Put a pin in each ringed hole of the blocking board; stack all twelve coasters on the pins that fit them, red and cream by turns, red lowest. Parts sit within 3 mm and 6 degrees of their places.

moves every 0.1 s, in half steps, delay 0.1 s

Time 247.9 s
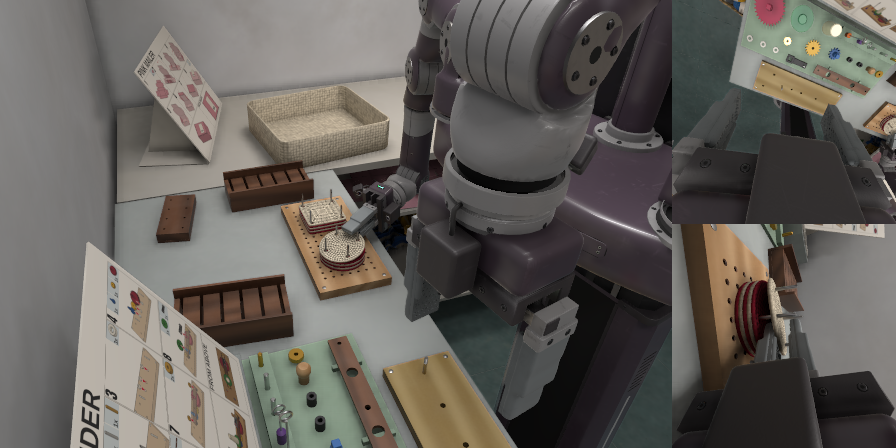C535 R505661471436516425489401489015e544584503 L522575316500600500448500585094e574483350

R505500503
R512500505
R527500510
R544498518
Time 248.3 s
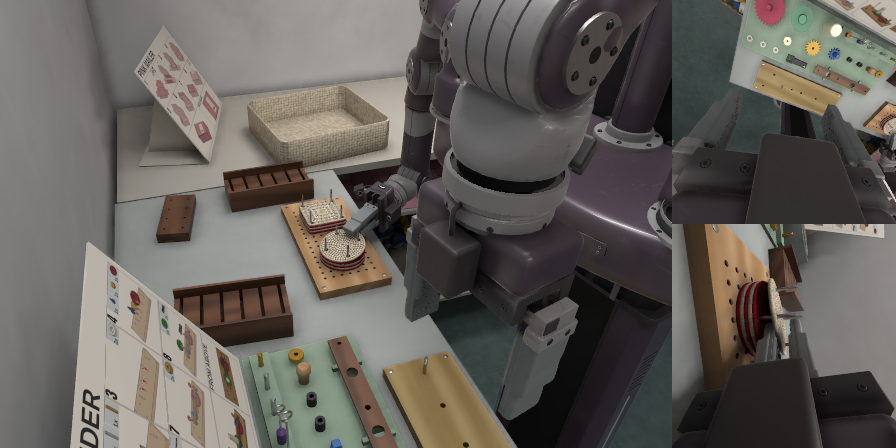C535 R505661471436516425489401489015e545584503 L522575316500600500448500585094e574483350

R548492519e535496501
R539482515e527486499 Le495498497
R526458512
R516430513
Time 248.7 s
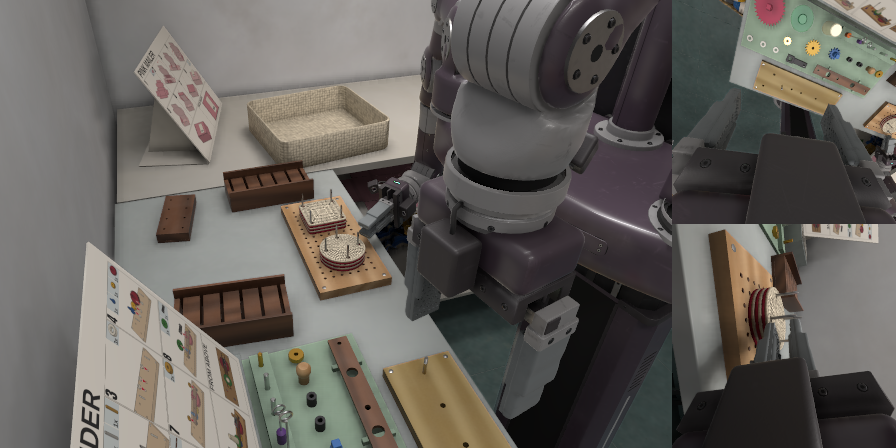C535 R514659474436516425489401489015e552583504 L522574316500600500448500585094e573483350

R519414524
R531416540
R536438543499498502500
R527462534
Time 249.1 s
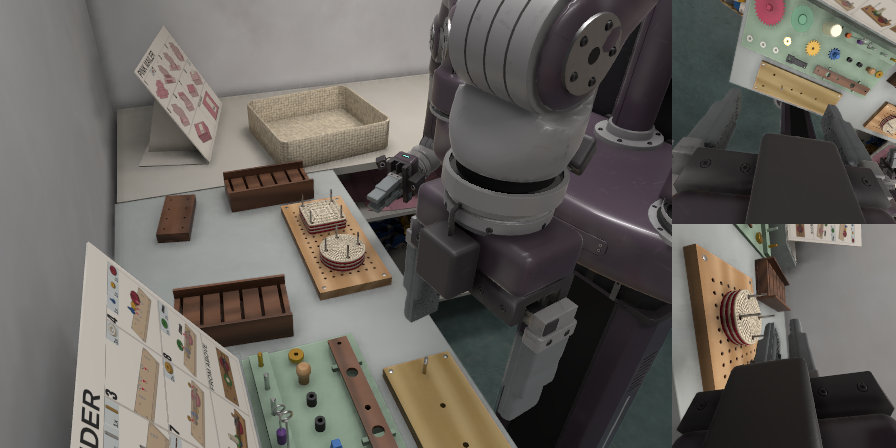C535 R518644479436517425488401488015e555568507 L522575316500600500448500585094e573483350

R515482519
R506492509
hold
hold
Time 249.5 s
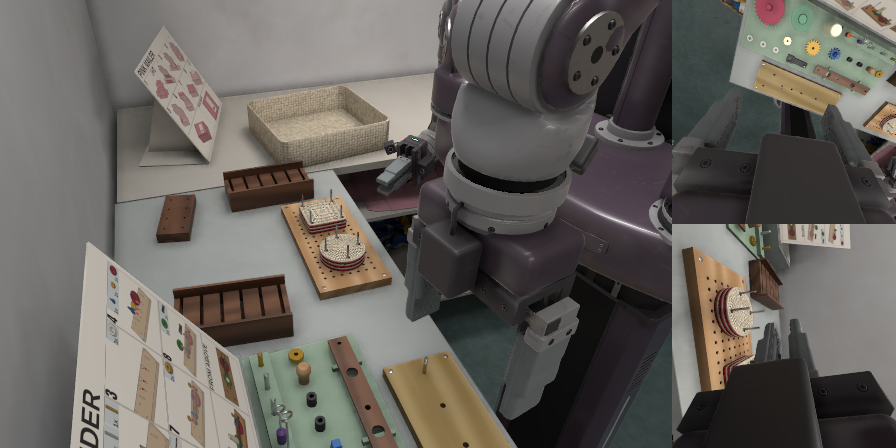C535 R522639483436516425489401488015e558564508 L522575316500600500448500585094e573483350

hold
hold
hold
hold
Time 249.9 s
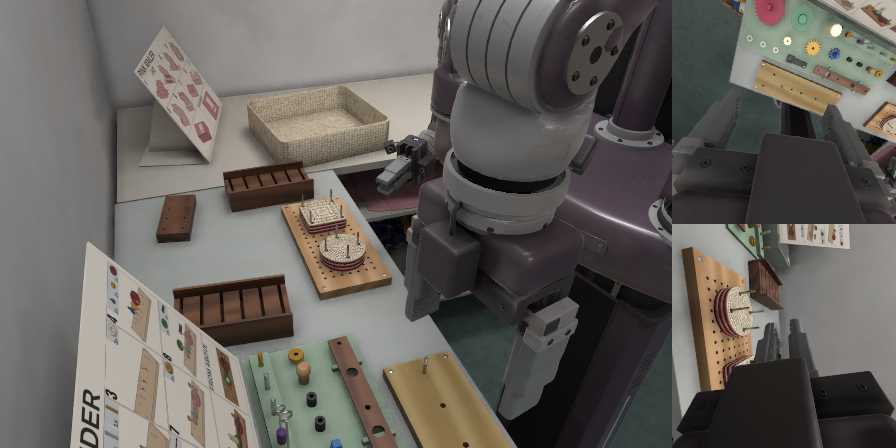C535 R522639483436516425489401489015e558564508 L522575316500600500448500585094e573483350

hold
hold
hold
hold
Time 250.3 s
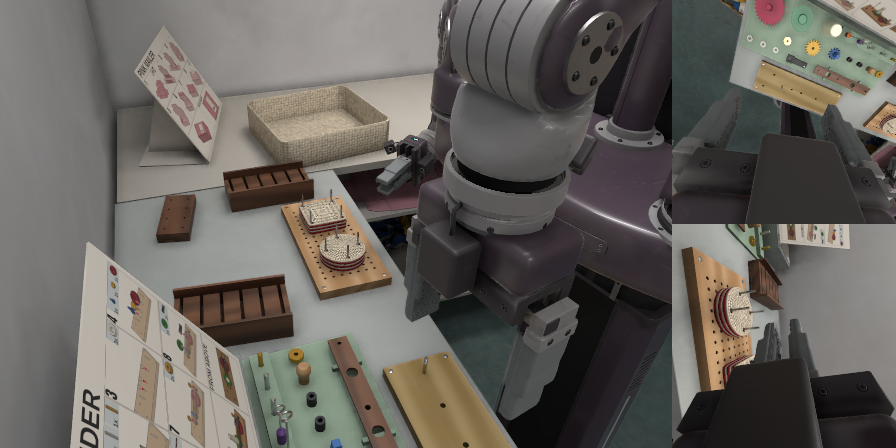C535 R522639483436516425489401489015e558564508 L522575316500600500448500585094e573483350

done
